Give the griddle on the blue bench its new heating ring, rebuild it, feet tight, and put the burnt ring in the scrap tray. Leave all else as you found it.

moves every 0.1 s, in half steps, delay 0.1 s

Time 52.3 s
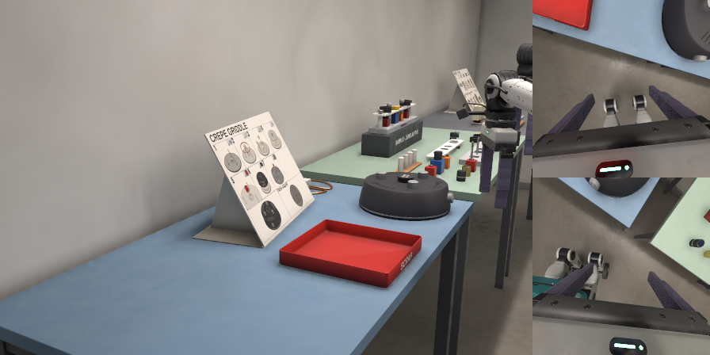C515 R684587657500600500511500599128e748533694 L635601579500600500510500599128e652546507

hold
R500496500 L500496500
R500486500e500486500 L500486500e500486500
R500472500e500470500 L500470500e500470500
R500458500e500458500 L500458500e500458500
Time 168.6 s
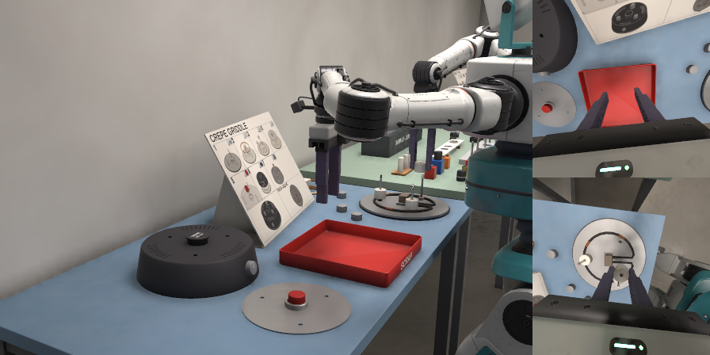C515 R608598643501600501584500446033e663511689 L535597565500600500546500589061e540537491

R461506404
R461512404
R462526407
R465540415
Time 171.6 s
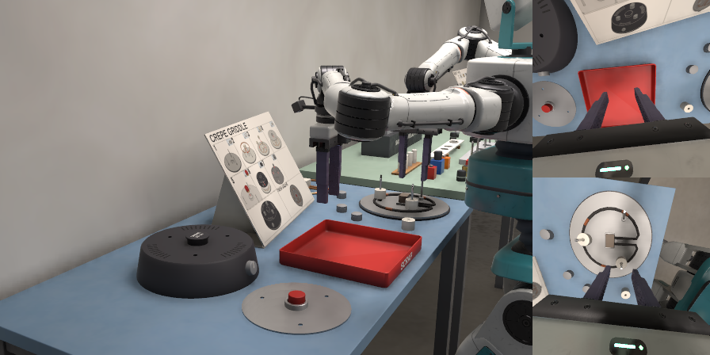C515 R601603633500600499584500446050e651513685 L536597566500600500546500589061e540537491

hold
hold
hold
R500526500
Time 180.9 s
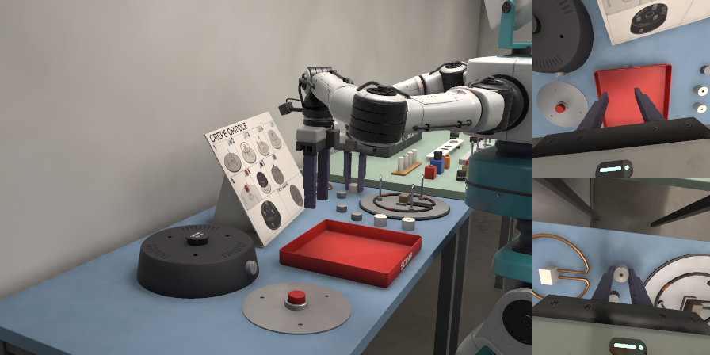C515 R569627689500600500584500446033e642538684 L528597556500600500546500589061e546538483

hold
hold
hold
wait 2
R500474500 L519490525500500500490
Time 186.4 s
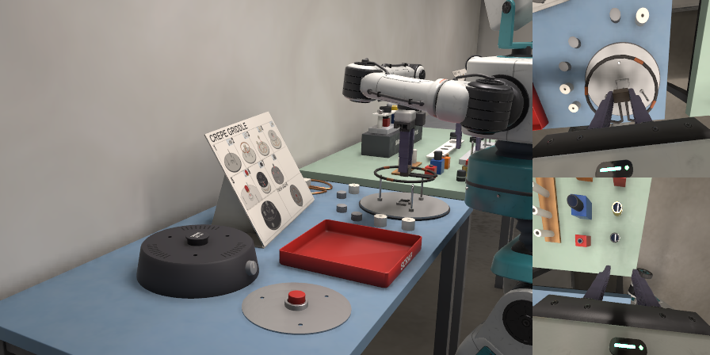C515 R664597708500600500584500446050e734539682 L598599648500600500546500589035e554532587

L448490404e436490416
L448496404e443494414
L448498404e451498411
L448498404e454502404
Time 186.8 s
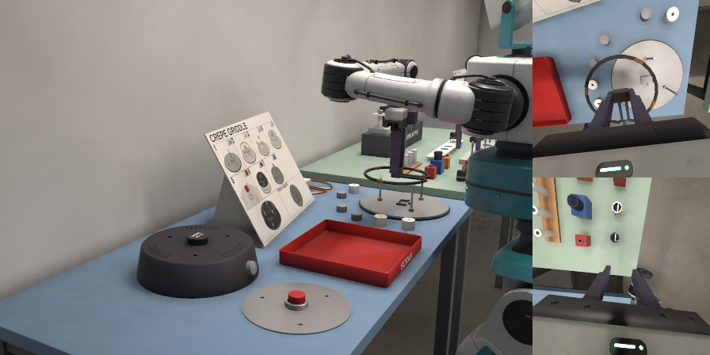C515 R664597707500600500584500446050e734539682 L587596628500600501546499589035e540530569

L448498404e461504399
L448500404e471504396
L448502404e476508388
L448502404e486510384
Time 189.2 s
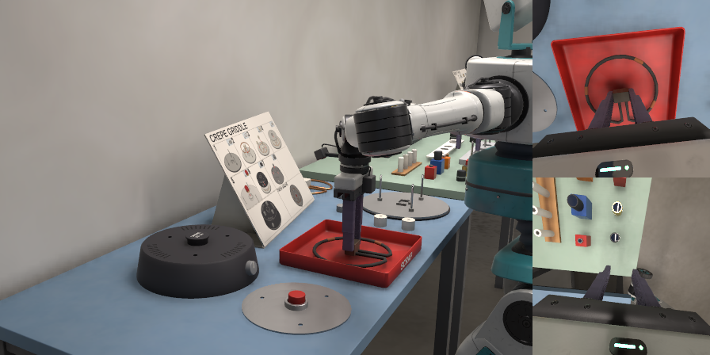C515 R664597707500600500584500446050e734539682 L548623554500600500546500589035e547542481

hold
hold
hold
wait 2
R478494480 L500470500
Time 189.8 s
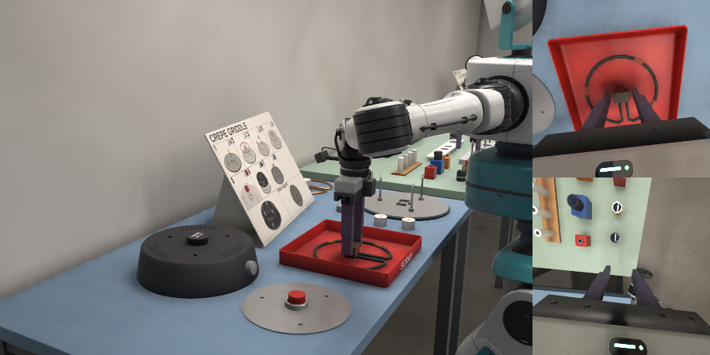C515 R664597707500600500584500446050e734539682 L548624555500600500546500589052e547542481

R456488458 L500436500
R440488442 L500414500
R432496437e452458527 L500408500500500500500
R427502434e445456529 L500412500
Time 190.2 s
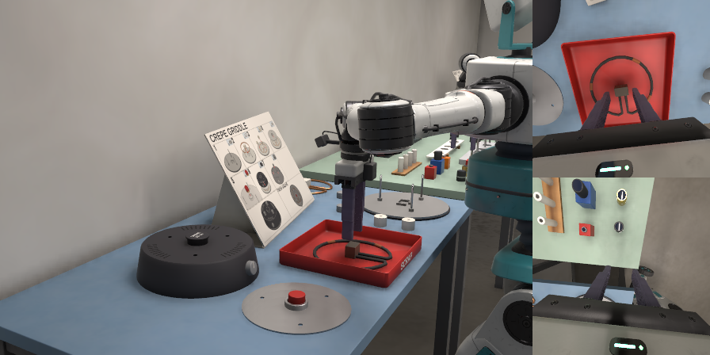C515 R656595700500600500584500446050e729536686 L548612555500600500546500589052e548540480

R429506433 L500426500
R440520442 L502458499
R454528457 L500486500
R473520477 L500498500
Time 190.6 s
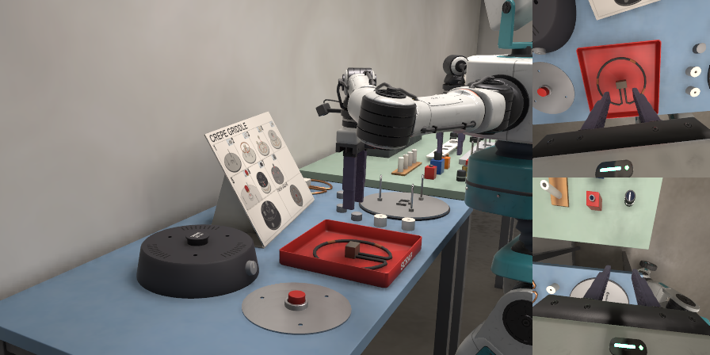C515 R641597686501600501584500446050e716527692 L548597554500600500545500589052e548538480

R491508492
hold
hold
B500500501
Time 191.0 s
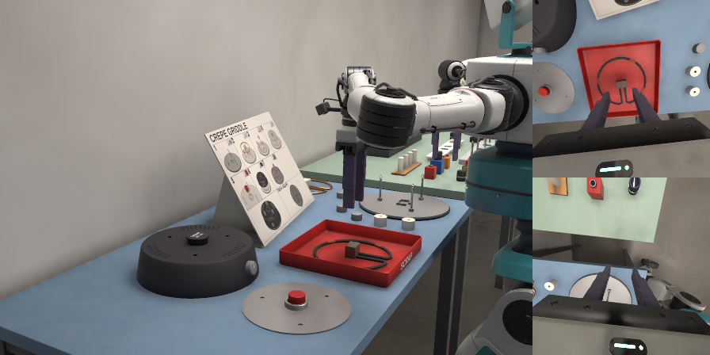C515 R638600683500600500584500446050e712527693 L548597554500600500546500589052e548538480

B500500508
B501500522
B502500538
R496500499 L499502498 B503500551
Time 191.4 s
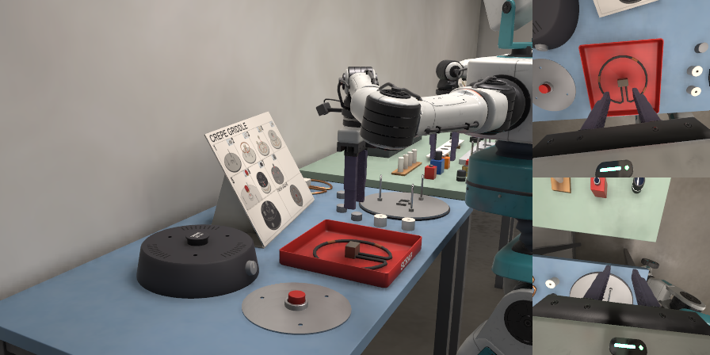C515 R635600683500600500586500449050e709527695 L549597551500600500543500590052e551538477

B504500561
L501500497 B504500568
B504500571
B504501570
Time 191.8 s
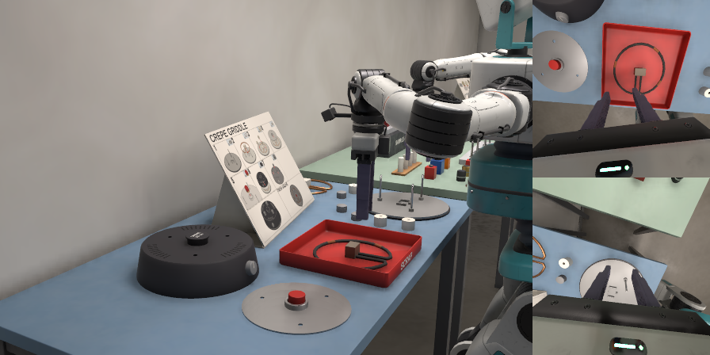C515 R613600678500600500594500465050e683527703 L552597533500600500526500596052e567538460

B504501565
B503500556
B502500544
B502500530
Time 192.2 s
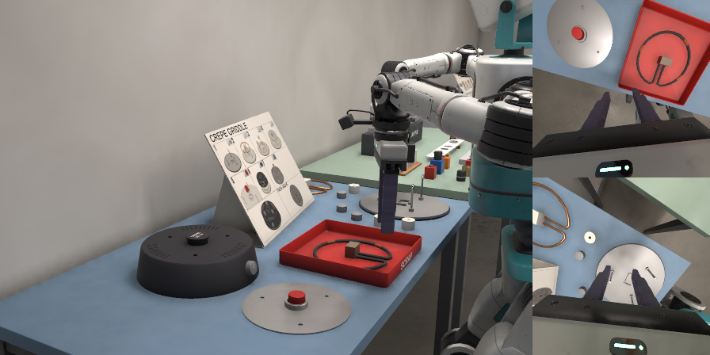C515 R590600668500600500599500484050e655527706 L559597514500600500507500600052e589538446

L499500503 B501500515
R503500501
hold
hold
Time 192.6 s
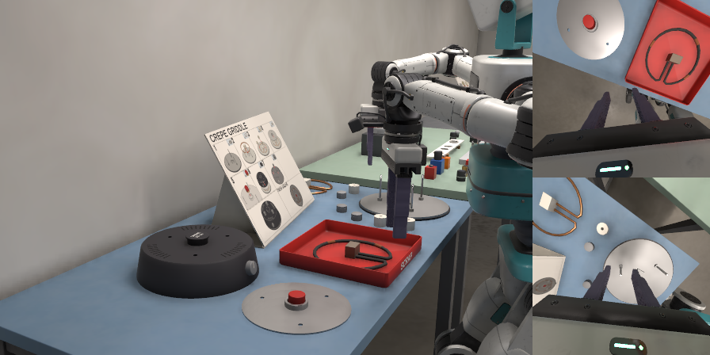C515 R585600664500600500599500489050e647527707 L562597509500600500501500600052e595538442

hold
R475494519500506500503
R448490539500510500500
R430492554500514500500
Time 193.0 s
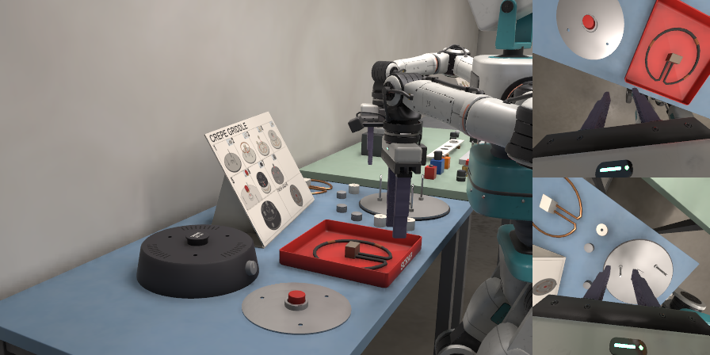C515 R583599666500600500599500487050e646527706 L562597509500600500501500600052e595538443

R421494559500516500500
R418496562500516500500
R416500563501516502500e445486483
R416502563503516501500
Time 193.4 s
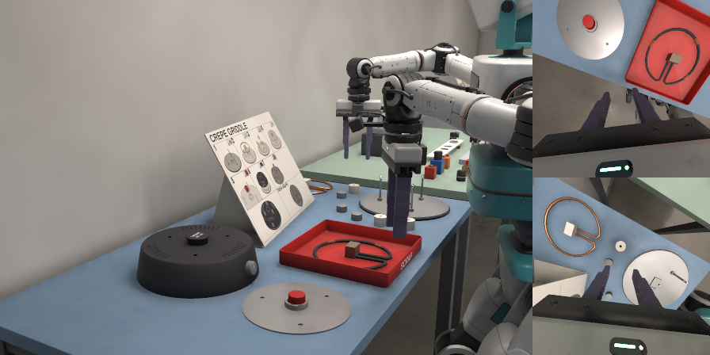C515 R567598678501600499597499477053e637525704 L562597509500600500501500600052e595538443

R414502565503516501500
R416508563501516502500
R418516562501516502500
R421530561503516501500
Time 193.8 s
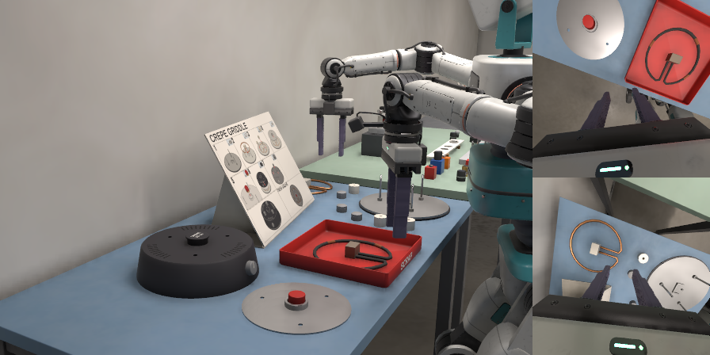C515 R548598692501600499594499465053e622524699 L562597509500600500501500600052e595538443

R426544555503516503500
R443564543503516503500
R464576529503514501500
R482562515503508501500
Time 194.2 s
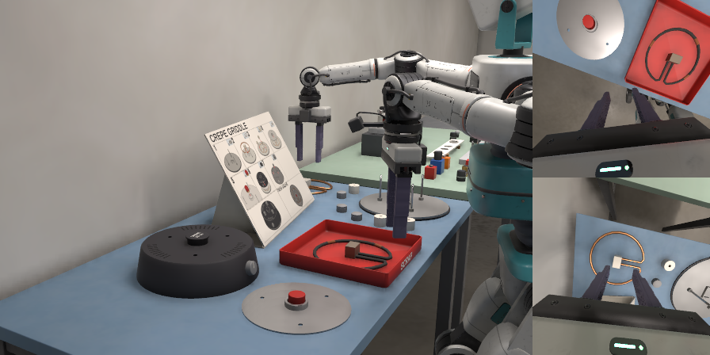C515 R533608703501600499589499454053e606532689 L562597509500600500501500600052e595538443

R491538505
R499518503
hold
hold
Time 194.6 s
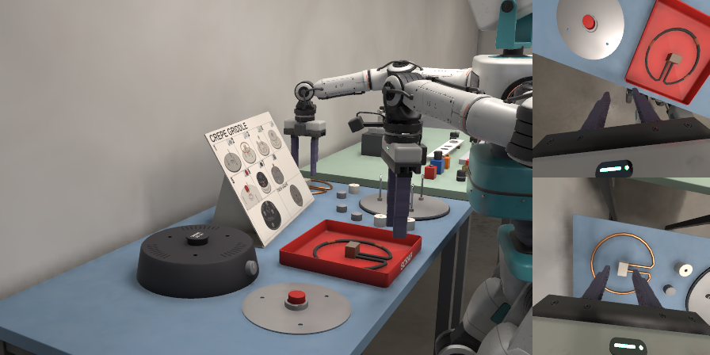C515 R531617705501600500587499451053e603537686 L562597509500600500501500600052e595538442

R498498501
hold
hold
R503520497
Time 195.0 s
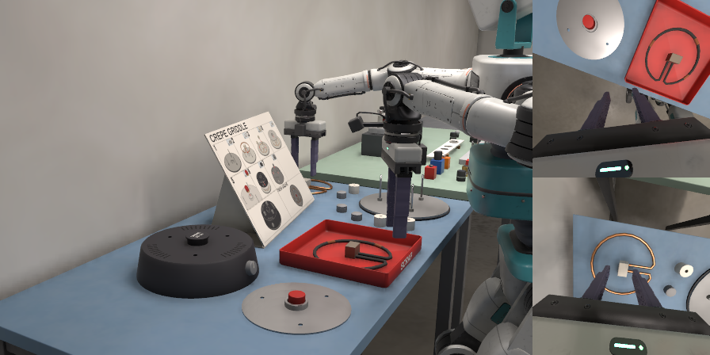C515 R531617705500600500587500451053e603537687 L562597509500600500501500600052e595538442

R507536496
R506536498
R502526499500500500460
R499514498500500500460
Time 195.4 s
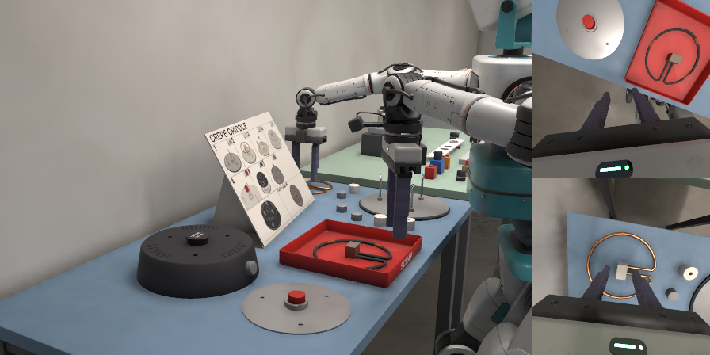C515 R532623704500600500587500451053e603540687 L562597510500600500501500600052e595538442

R499506498500500500460
R500502500500500500460
R500502500500500500476
hold
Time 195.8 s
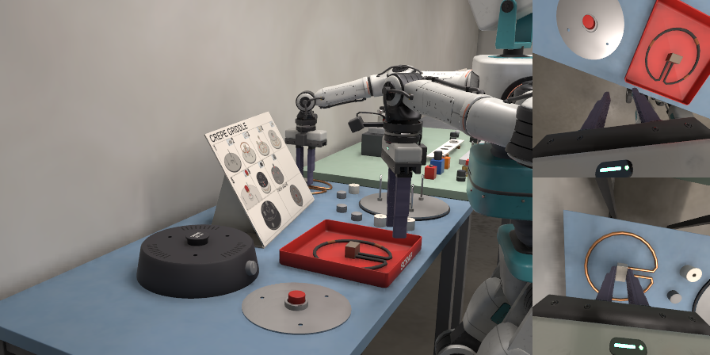C515 R532625704500600500587500451024e603541687 L562597509500600500501500600052e595538442

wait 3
R500494500
R500480500
R505446496
R513416489e528446520
R528406478500498500500
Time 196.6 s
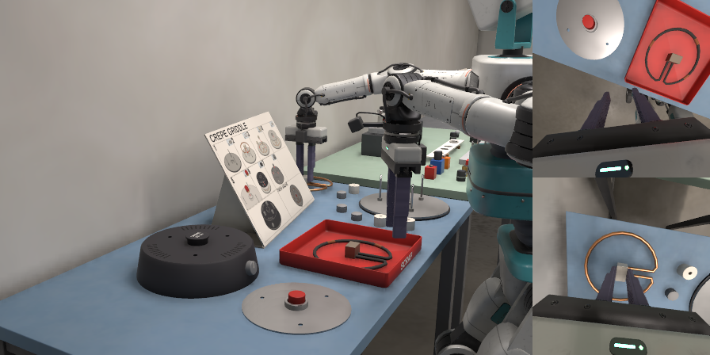C515 R532620704501600500587500451023e604538688 L562597510500600500501500600052e595538443

R545414466
R560430454
R570446444
R576462438497498499500
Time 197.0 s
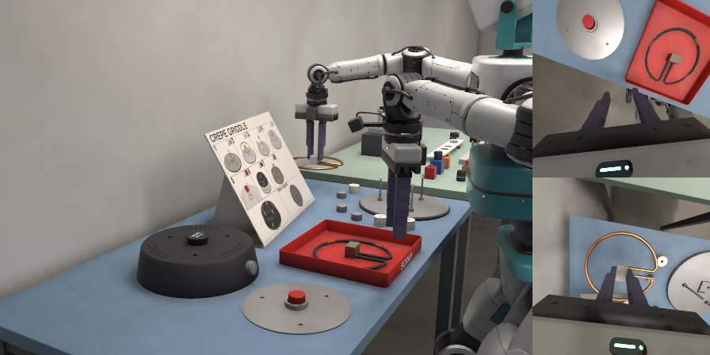C515 R541602697500600501587501451023e616526695 L562597509500600500501500600052e595538443

R580472437
R584482436e563490523
R583490434e557494519
R583496434499498498500e552502516
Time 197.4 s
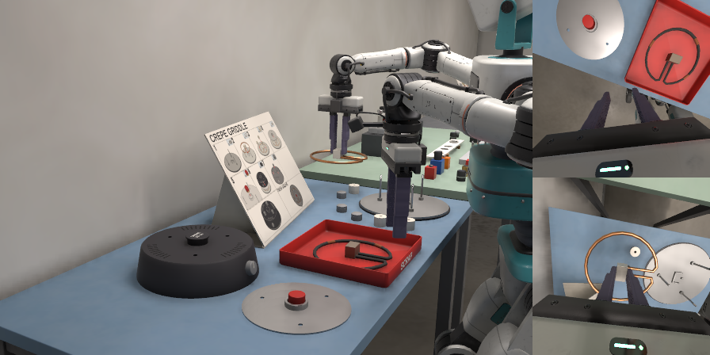C515 R558595684499600501588501452023e631522702 L562597510500600500501500600052e595538443

R583500434e547506514
R583500434e544508512
R585500433e541506509
R585502433497498499500
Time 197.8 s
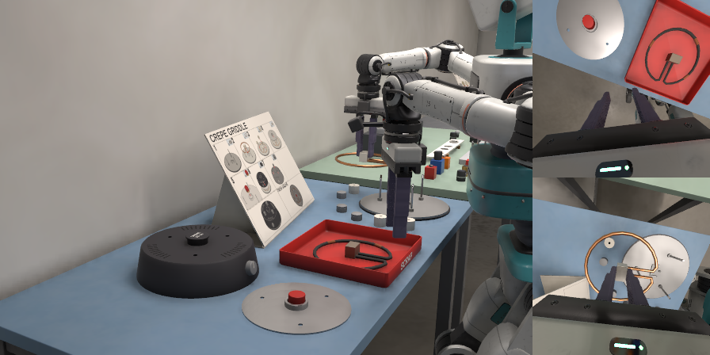C515 R576595669499600501588501453023e642523705 L562597509500600500501500600052e595538443

R583504434
R579506435
R573512441
R545522464
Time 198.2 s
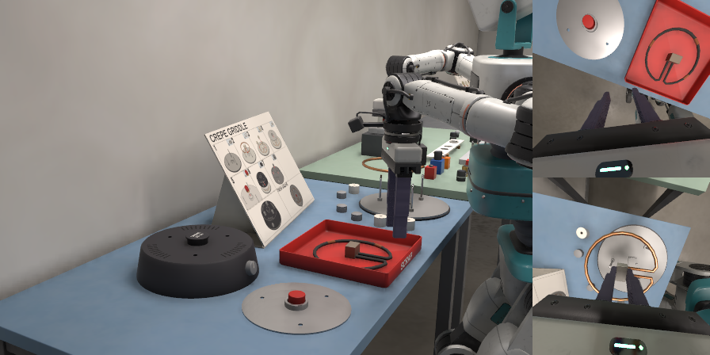C515 R594596655499600501589501454023e649525707 L562597509500600500501500600052e595538443

R514528487
R502520499
hold
hold
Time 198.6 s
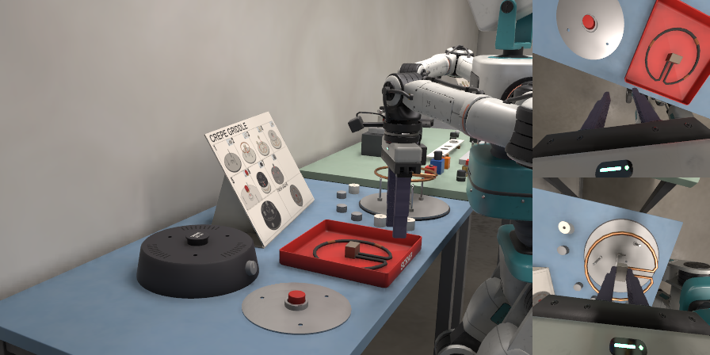C515 R600600651500600500589500454023e650527707 L562597510500600500501500600052e595538443

hold
hold
R497500499
R497500499500498500500 L498500501 B500500498
R497498499 L497500503 B500500495
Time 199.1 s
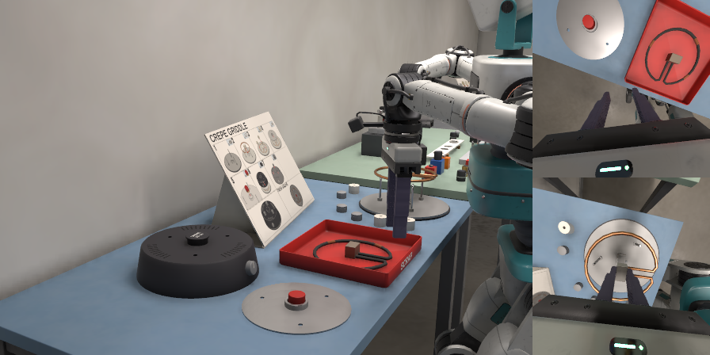C515 R600601651500600500589500454023e650527707 L562597509500600500501500600052e595538443

R497498499 L498500505500502500500 B500500493
R495498498500498500500 L498500507 B500500492
R492500494 L498500505500502500500 B500500490
R489500493500496500500 L496500506 B500500488
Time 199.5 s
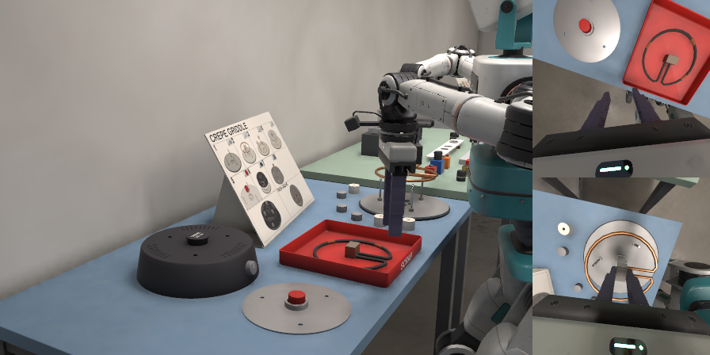C515 R601600651500600500588500453023e651527707 L561597512500600500504500600052e591538444

R489500493500496500500 L496500506500502500500 B500500486
R487498492500496500500 L498500505 B500500484
R484498491500494500500 L498500505500502500500 B500500482
R483498489500494500500e475482494 L498500505 B500500481
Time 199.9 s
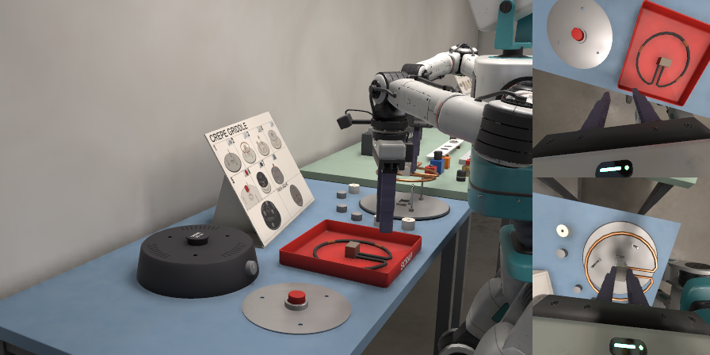C515 R602601652500600500588500452023e653525706 L558597517500600500509500600052e585538448

R481500487500494500500 L498500505500502500500 B500500480
R478498486500492500500 B500500479
R478500484500492500500 L497500503 B500500478
R476498485498492501500 L497500503 B500500477
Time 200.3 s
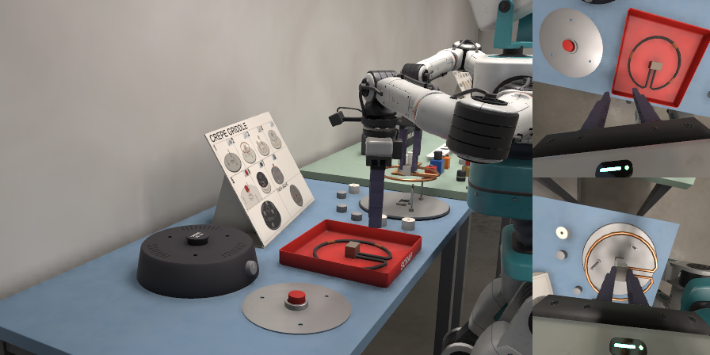C515 R603601652500600500587500452023e655522705 L554597524500600500517500599052e576537453

R476498485498492501500 L499500504 B500500477
R475500483500492500500 B500500476
R473500484501490502500 L501500502500502500500 B500500476
R473498484501490502500 B500500476
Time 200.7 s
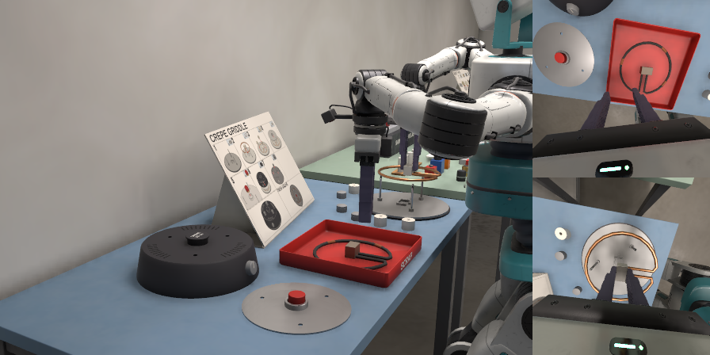C515 R603601652500600500587500451023e657520703 L551597532500600500524500597052e567537459

R473498484500490500500 B500500477
R473498482500490500500 L499500498 B500500477
R471500482500492500500 B500500478
R473500484500492500500 B500500478
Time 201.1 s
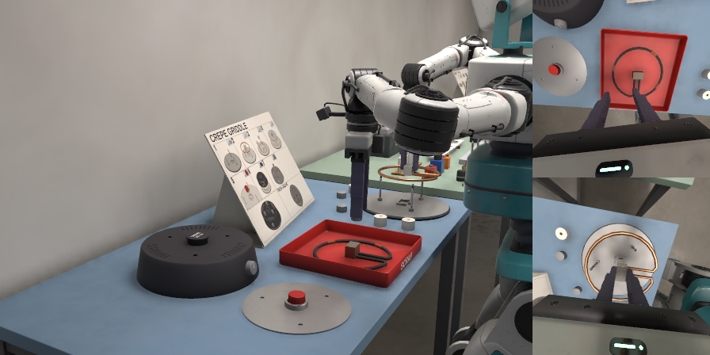C515 R603600652500600500587500451023e659519701 L548597540500600500531500595052e560537466

R476498485500490500500 L501500497 B500500479
R476498485498490501500e473490490 L501500497500498500500 B500500481
R476498485498492501500 L501500496 B500500483
R478498486501494502500 L501500496 B500500484
